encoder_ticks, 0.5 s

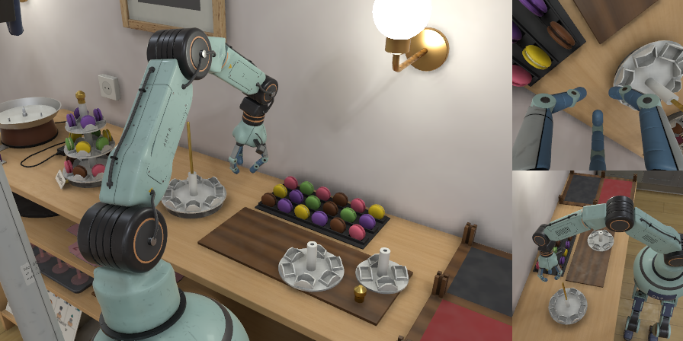R joints 80 39 84 25 58 -120, 136 -561 954, 21 3 -98, 88 43 21, 39, tips 0 -27 146, 24 14 147, -24 14 147. Torso joints 263. Base. Camera -681 469 1656, 53 -70 -48, -80 -59 -1
2962,2497,3000,2331,2707,685,39,0,-27,146,24,14,147,-24,14,147,263,0,0,2048

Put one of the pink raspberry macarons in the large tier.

3002,2605,2841,2185,2666,682,39,0,-28,146,24,14,146,-24,14,147,263,0,0,2048
